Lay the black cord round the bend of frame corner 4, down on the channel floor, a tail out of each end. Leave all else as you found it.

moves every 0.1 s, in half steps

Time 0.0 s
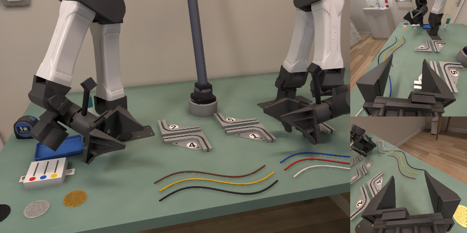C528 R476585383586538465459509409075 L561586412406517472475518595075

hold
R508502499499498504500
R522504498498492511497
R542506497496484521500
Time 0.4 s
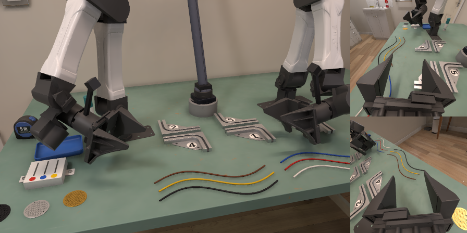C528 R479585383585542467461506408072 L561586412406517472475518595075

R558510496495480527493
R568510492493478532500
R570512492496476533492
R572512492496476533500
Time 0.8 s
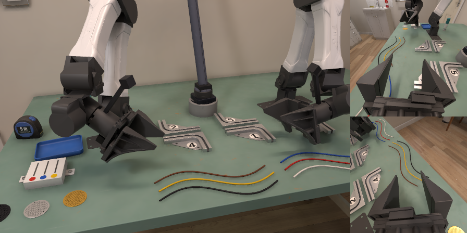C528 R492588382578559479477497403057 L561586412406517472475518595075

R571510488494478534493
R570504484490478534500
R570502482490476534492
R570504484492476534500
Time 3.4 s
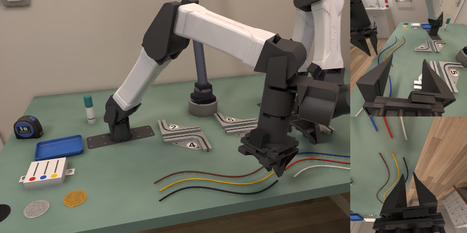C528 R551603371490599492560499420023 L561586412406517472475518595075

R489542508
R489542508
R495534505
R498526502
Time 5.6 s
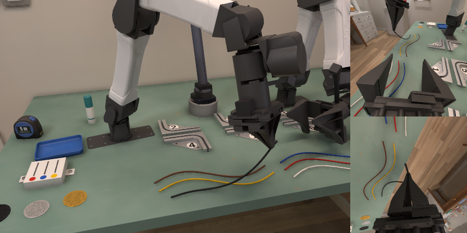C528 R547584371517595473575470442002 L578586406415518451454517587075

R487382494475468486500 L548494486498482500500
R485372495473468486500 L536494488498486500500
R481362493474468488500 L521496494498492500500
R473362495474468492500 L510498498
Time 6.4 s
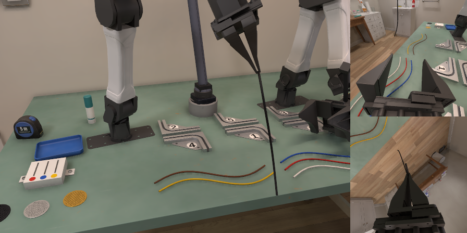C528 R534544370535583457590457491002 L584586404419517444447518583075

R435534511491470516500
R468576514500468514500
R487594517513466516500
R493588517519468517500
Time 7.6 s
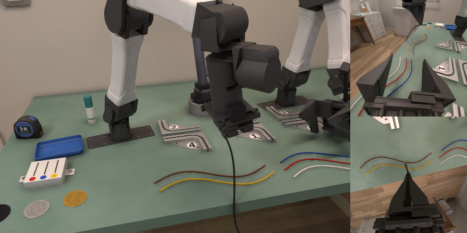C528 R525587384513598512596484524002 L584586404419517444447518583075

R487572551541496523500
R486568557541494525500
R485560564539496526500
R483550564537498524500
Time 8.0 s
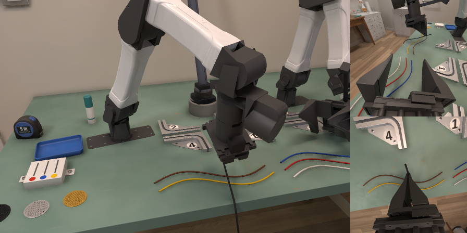C528 R522599394498593536597493523002 L584586404419517444447518583075

R484538558530498521500
R489528544523498516500
R495518529514500512500
R495512519510500508500
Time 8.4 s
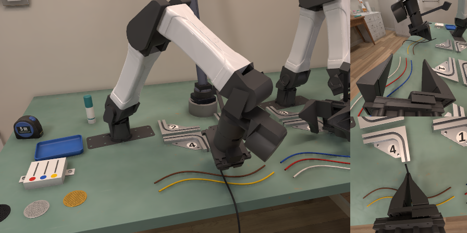C528 R521603400490588546597499523002 L584586404419517444447518583075

hold
hold
hold
hold
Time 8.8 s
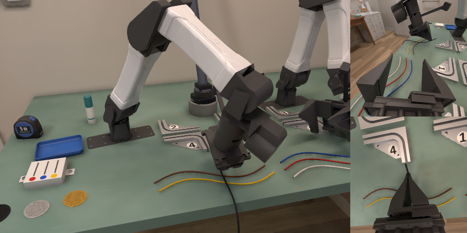C528 R521603400489588547597499524002 L584586404419517444447518583075

hold
hold
hold
hold
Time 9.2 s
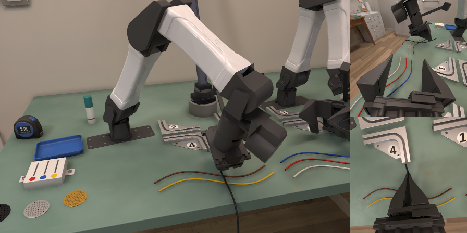C528 R521603400489588547597499524002 L584586404419517444447518583075

hold
hold
hold
hold
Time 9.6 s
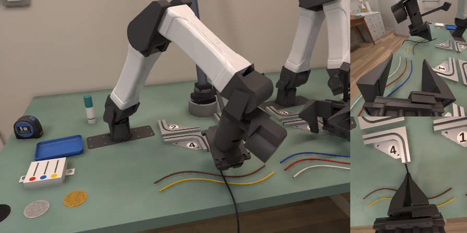C528 R521603400489588547597499524002 L584586404419517444447518583075

hold
hold
hold
R495500517507500505500
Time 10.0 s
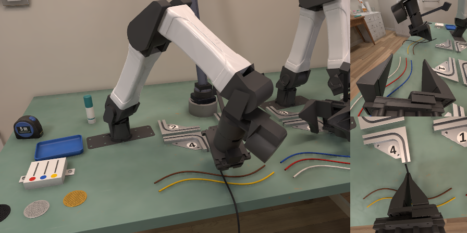C528 R521603400489588547597499524002 L584586404419517444447518583075

R492498526510500508500
R490504538514500510500
R490512548516500509500
R487516555517500507500
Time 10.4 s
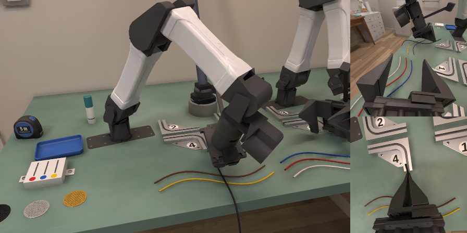C528 R519604407485583553597502524002 L584586404419517444447518583075

R487514555515500505500
R489510555
R491504552502498502500
R495498543500490498500
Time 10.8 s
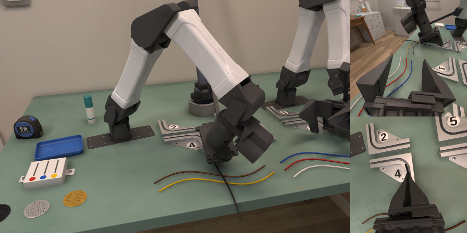C528 R516606417481580557597504526002 L584586404419517444447518583075

R500494533497482496500
R501496526497472496500
R498496521497464496500
R498496514497460496500
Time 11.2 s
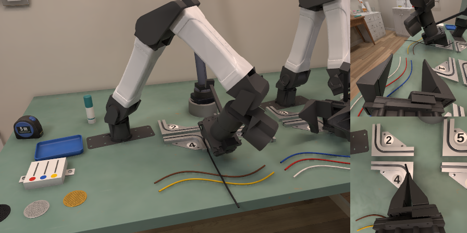C528 R516605422473581552590502544002 L584586404419517444447518583075

R498500513497460496500
R495504515498460498500
R490504514498458500500
R490502512498458500500
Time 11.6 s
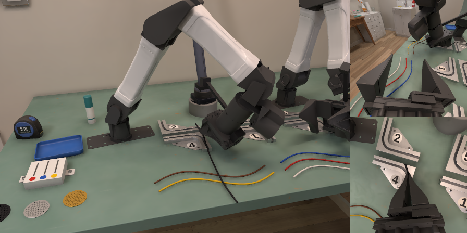C528 R515606424461583541575502567002 L584586404419517444447518583075

R490500510498462498500
R491500508498468498500
R493500505498476498500
R494500503500484500500
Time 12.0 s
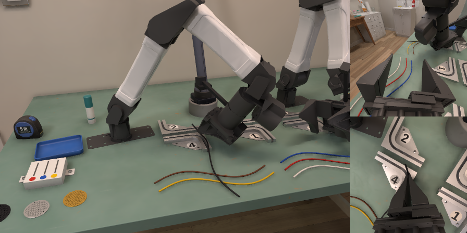C528 R513606426456584532561502579002 L584586404419517444447518583075

R496498501500492500500
R498498500
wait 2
R496498503500490500500
R492498503500480502500
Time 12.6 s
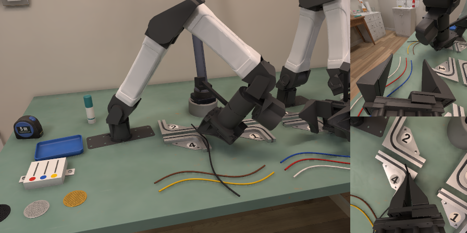C528 R513606426455584531558501581002 L584586404419517444447518583075

R489498504500470502500
R484498503500464502500
R484500501500460502500
R482500501502460502500
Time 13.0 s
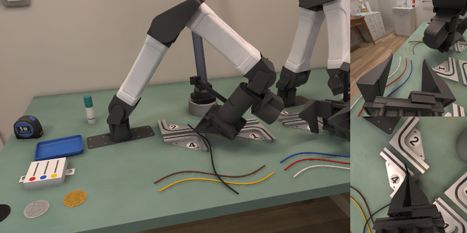C528 R511606426450584520539501592002 L584586404419517444447518583075

R478500500503460504500
R475498498501460504500
R479496498500458502500
R483496497502458500500
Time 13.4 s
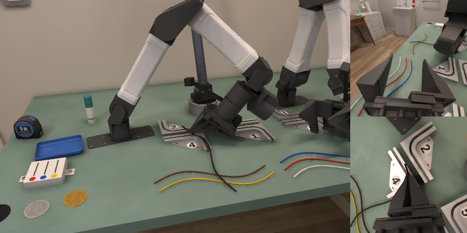C528 R507606426444582507513501599002 L584586404419517444447518583075

R485496496502458500500
R485496495500462500500
R476496492500472502500
R463496488499484504500
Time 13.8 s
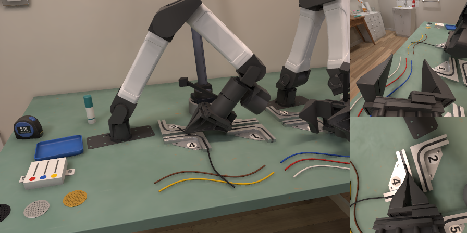C528 R503606425443582494489500599002 L584586404419517444447518583075

R455494487499492506500
R451496488499496506500
R451498488501498504500
R451498488
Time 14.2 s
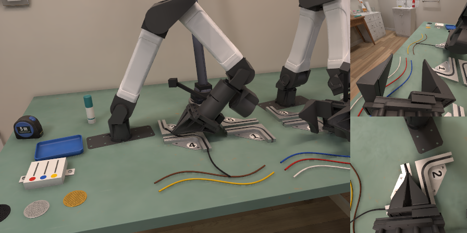C528 R494606422439578492486500599002 L584586404419517444447518583075

R451498488499500494500
R451500488500500490500
R451506488503500481500
R456512489504500475500
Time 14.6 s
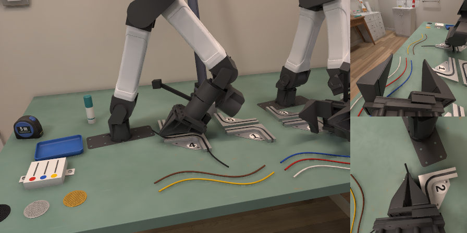C528 R484606421443582492486500599002 L584586404419517444447518583075

R466512492502500477500
R479510494502500486500
R489506496
hold
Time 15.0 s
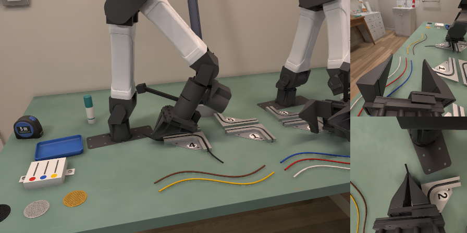C528 R480608420452587494486500599002 L584586404419517444447518583075

hold
R497504496
R497508494
R499510494
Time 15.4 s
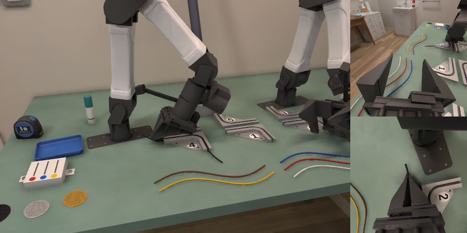C528 R479608419452588494486500599002 L584586404419517444447518583075

R499508496500500498514
hold
hold
hold
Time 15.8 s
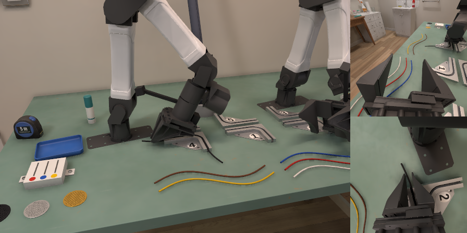C528 R479609419453588494486500599016 L584586404419517444447518583075

hold
hold
R504488497499500496504
R511470496501500492511
R529450491502504486500
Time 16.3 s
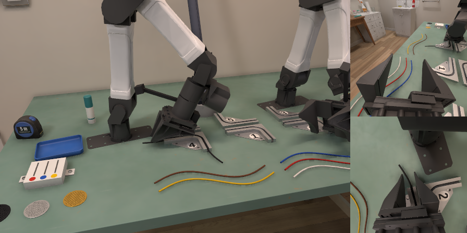C528 R480607419454589494486500599027 L584586404419517444447518583075

R546442484501510480504
R558444474500518476500
R565450464499526474503
R568452460499530474500
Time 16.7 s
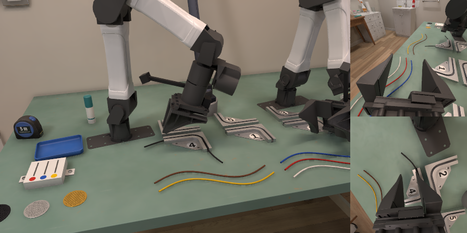C528 R490597414468595498497501600034 L584586404419517444447518583075

R570452457498532474504
R570454459498532474500
R568458460500532476500
R559464465501528480500
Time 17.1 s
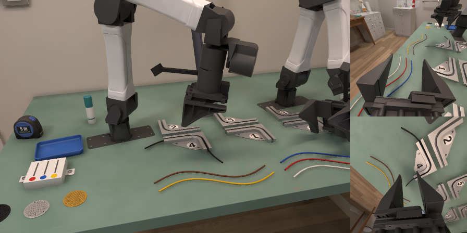C528 R504588406486599501519502598038 L584586404419517444447518583075

R544474472499522484500
R524484484501512492500
R511492492
hold
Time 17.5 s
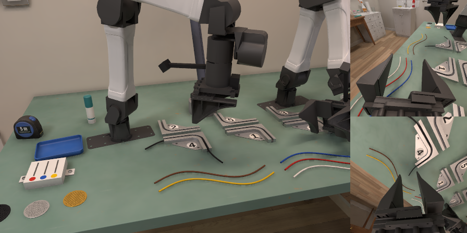C528 R510584403493600502528500596038 L584586404419517444447518583075

hold
hold
R502500500
hold
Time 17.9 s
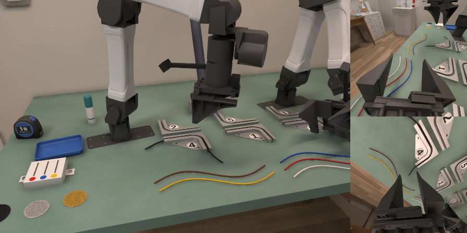C528 R510584403493600502528500596038 L584586404419517444447518583075

hold
hold
hold
hold
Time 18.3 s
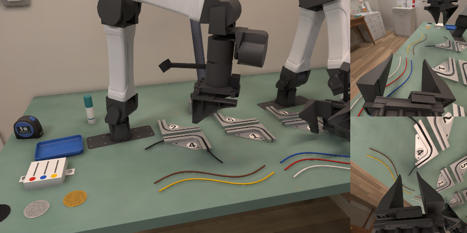C528 R510584403493600502528500596038 L584586404419517444447518583075

done
